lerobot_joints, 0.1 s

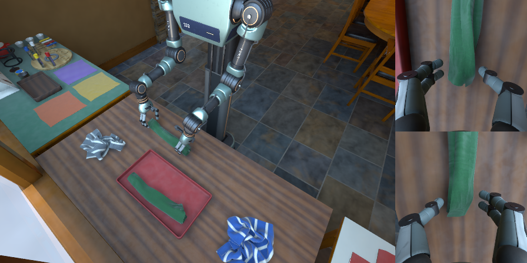R joints -1 -7 88 7 -85 0, 416 -138 823, 3 24 -97, 100 -1 3, 66, tips 0 -42 146, 12 41 147, -12 41 147. L joints 2 -7 84 7 -84 -1, 436 136 823, 4 -24 -97, -100 1 -4, 66, tips 0 42 146, 12 -41 147, -12 -41 147. Torso joints 867. Base. Camera 871 567 1724, -49 -38 -78, -61 79 0
{"right_j1.pos": -1.1, "right_j2.pos": -6.9, "right_j3.pos": 88.0, "right_j4.pos": 7.1, "right_j5.pos": -85.0, "right_j6.pos": -0.3, "right_grip.pos": 53, "right_thumb_x.pos": 0.0, "right_thumb_y.pos": -42.3, "right_thumb_z.pos": 145.6, "right_index_x.pos": 11.5, "right_index_y.pos": 41.0, "right_index_z.pos": 146.6, "right_middle_x.pos": -11.5, "right_middle_y.pos": 41.4, "right_middle_z.pos": 146.7, "left_j1.pos": 2.3, "left_j2.pos": -6.8, "left_j3.pos": 84.2, "left_j4.pos": 7.3, "left_j5.pos": -84.4, "left_j6.pos": -1.1, "left_grip.pos": 53, "left_thumb_x.pos": 0.0, "left_thumb_y.pos": 42.2, "left_thumb_z.pos": 145.5, "left_index_x.pos": 11.5, "left_index_y.pos": -41.3, "left_index_z.pos": 146.6, "left_middle_x.pos": -11.5, "left_middle_y.pos": -41.3, "left_middle_z.pos": 146.5, "t1.pos": 866.6, "forward.pos": 0.0, "left.pos": 0.0, "turn_left.pos": 0.0}

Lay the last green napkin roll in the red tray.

{"right_j1.pos": -0.8, "right_j2.pos": -6.6, "right_j3.pos": 85.0, "right_j4.pos": 7.5, "right_j5.pos": -82.1, "right_j6.pos": -0.7, "right_grip.pos": 52, "right_thumb_x.pos": 0.0, "right_thumb_y.pos": -41.7, "right_thumb_z.pos": 145.6, "right_index_x.pos": 11.5, "right_index_y.pos": 40.3, "right_index_z.pos": 146.6, "right_middle_x.pos": -11.5, "right_middle_y.pos": 40.7, "right_middle_z.pos": 146.7, "left_j1.pos": 2.9, "left_j2.pos": -6.5, "left_j3.pos": 81.1, "left_j4.pos": 7.6, "left_j5.pos": -81.8, "left_j6.pos": -1.5, "left_grip.pos": 52, "left_thumb_x.pos": 0.0, "left_thumb_y.pos": 41.6, "left_thumb_z.pos": 145.5, "left_index_x.pos": 11.5, "left_index_y.pos": -41.2, "left_index_z.pos": 146.6, "left_middle_x.pos": -11.5, "left_middle_y.pos": -40.7, "left_middle_z.pos": 146.5, "t1.pos": 866.6, "forward.pos": 0.0, "left.pos": -0.1, "turn_left.pos": 0.0}
